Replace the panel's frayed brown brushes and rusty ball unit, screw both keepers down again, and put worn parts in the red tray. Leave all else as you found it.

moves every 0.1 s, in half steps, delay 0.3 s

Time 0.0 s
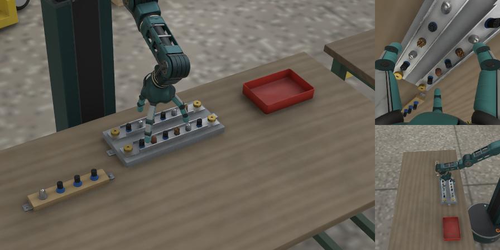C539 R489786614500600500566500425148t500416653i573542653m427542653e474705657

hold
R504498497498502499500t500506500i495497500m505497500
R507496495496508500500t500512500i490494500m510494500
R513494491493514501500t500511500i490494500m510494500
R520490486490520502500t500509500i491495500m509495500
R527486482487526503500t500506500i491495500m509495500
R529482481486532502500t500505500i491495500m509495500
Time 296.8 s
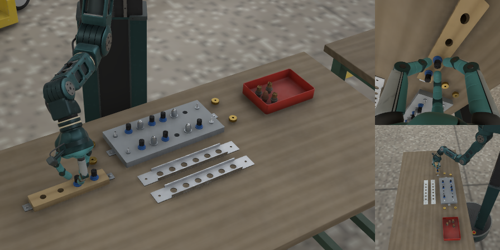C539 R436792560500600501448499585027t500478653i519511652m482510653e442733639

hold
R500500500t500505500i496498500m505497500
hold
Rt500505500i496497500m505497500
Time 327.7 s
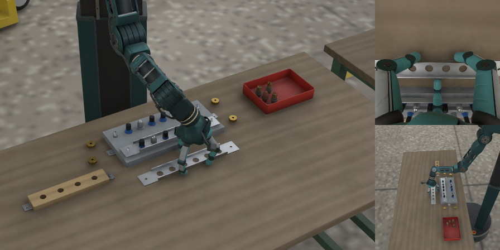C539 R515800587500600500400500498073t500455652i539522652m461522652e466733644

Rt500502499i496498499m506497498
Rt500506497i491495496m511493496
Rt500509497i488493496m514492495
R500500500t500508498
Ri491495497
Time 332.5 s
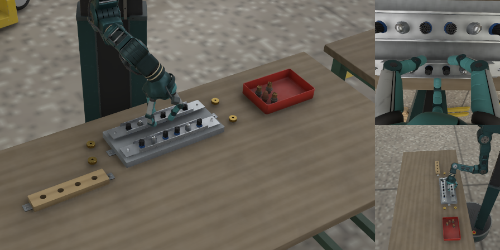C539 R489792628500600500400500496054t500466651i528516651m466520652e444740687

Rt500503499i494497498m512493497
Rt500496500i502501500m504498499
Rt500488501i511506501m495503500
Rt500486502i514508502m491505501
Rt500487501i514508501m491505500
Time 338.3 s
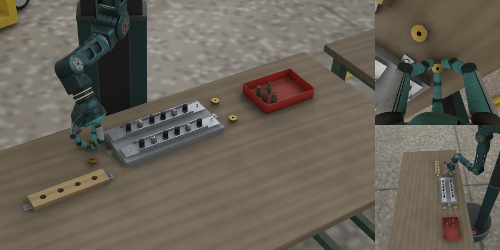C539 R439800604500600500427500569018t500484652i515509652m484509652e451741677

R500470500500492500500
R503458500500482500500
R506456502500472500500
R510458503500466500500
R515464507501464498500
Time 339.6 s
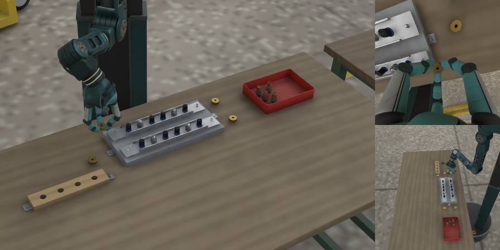C539 R449785607500600500402500521018t500484652i515509652m484509652e450741673

R525516510501476498500i484493492
R512520504500488500500i484493492
R503514503500496500500i484493492m518491491
Ri484493492
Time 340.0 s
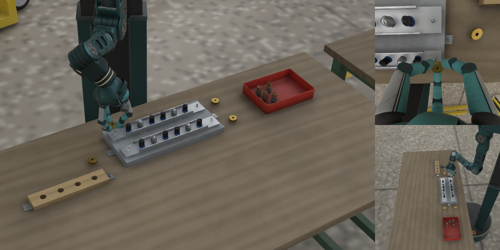C539 R456787611500600500400500498018t500484652i515509652m484509652e450741674

Ri484494492m518491490
Ri484494492m518491490
Ri484494492m518491490
R501504498i484494492m518491490
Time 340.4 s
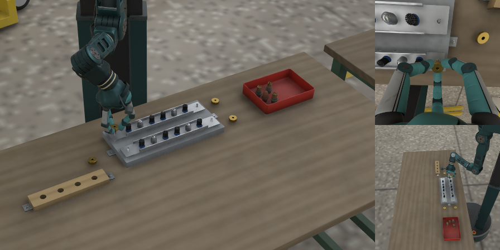C539 R457789611500600500400500494018t500484652i515509652m484509652e450741674

R501508498i484494492m518491490
R501510498i484494492m518491490
R500510500i484494492m518491490
R500510500i484494492m518491490
R500510500i484494492m518491490
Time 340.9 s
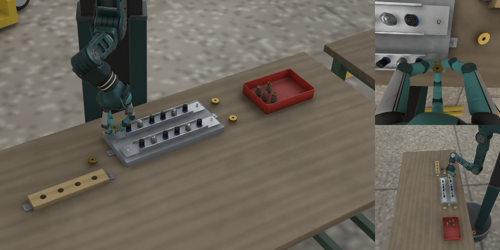C539 R457790611500600500400500494018t500484652i515509652m484509652e450741674

Ri484494492m518491490
R500502500i484494492m518491490
Ri484494492m518491490
Ri484494492m518491490
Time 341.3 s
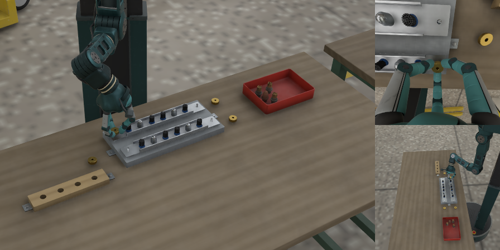C539 R457793611500600500400500494018t500484652i515509652m484509652e450741675

R500502500500508500500i484495492m518491490
R500502500500546500500i484495492m518491490
R500500500500588500500i484495492m518491490
R500500500500610500500i484495492m518491490
R500502500499614502500i484495492m518491490
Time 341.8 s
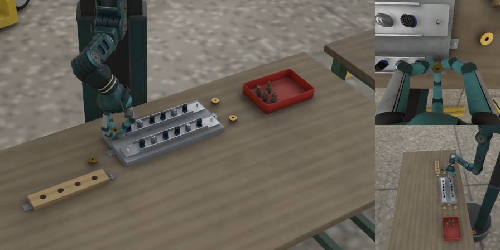C539 R457793611500600500400500496018t500484652i515509652m484509652e450741675

R500502500499610502500i483495492m518491490
R502500501500604500500t500510495i485495493m516492491
R502500501498572499500t500505498i493498497m507496497
R502502501497534500500t500499500i500500499m499500500
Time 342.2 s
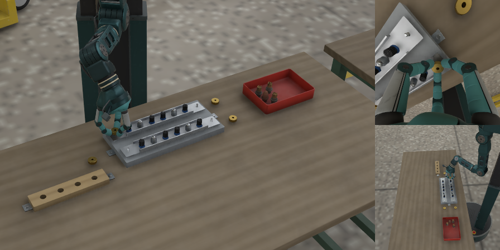C539 R457793611500600501428499570018t500484652i515509652m484509652e451740686

R500502503499482502500i501500500
R500502503502434501500t500498500i501501500m499501500
R500502500502404501500t500498500i501501500m498501500
R500502500500390500500t500498500i503502500m497502500
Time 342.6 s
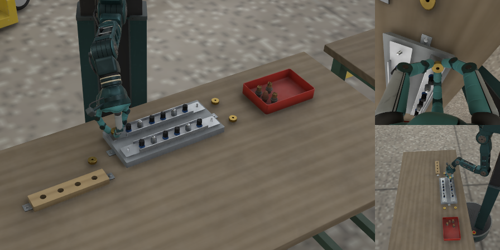C539 R457793611500600500462500592021t500482652i516509652m483510652e450739693

R498500499498386499500t500498499m498501500
R498498499501384498500
R500498497501406498500t500504500i497498500m504498500
R500498497501450498500t500503501
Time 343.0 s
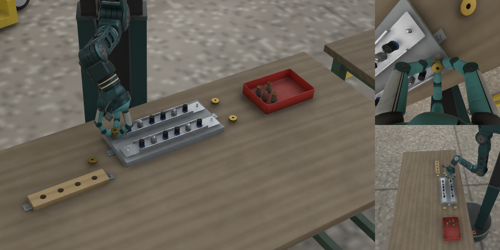C539 R457793611499600500412499547026t500479652i518511652m481511652e452740686

hold
Rt500498500i496498500m499500500
R500500500500520500500t500502499i498499499m503498499
R500502500500564503500t500507497i493496496m509495496
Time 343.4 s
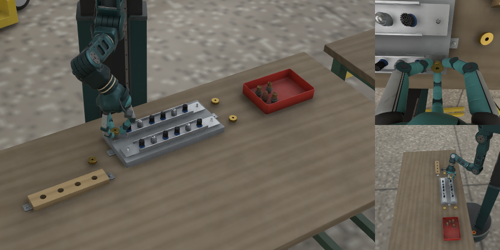C539 R457793611501600500400501495023t500481652i517510652m482510653e450741675

R500502500502600501500t500509497i492495495m510494495
R499500502500614500500t500509497i491495496m511494495
R499500502499614502500t500509496i490494495m512493494
R500500503499608502500t500510495i488493494m514492493
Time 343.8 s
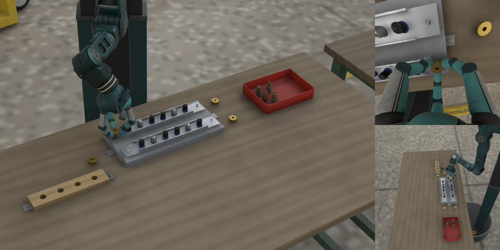C539 R457793611500600501403499524020t500481652i515509651m483510652e451741678

R500500503499594502500t500508496i491495495m510494495
R500500500497554500500t500502499i497498499m503498499
R500500500497510500500t500499500i501500500m499500500
R502500501500458500500t500498500i501501500m499501500
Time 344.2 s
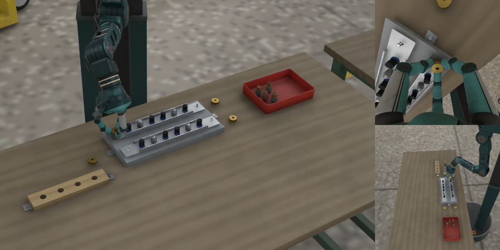C539 R457793611500600501449499586019t500482652i515509651m484509652e451739690

R500500500502420501500t500498500i502501500m498501500
R500500500500398500500t500498500i502501500m498501500
R500500497498388499500t500498500i502501500m498501500
R500500497498384499500
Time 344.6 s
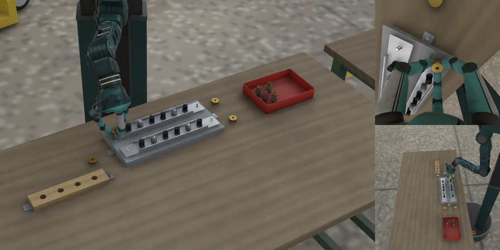C539 R457793611500600501445499584023t500480652i516510652m483510652e451739692

R500500497500386500500t500501500i499500500m501499500
R498498499501422498500t500504500i497498500m504498500
R500498500501466498500
R500500500t500504500i497498500m504498500
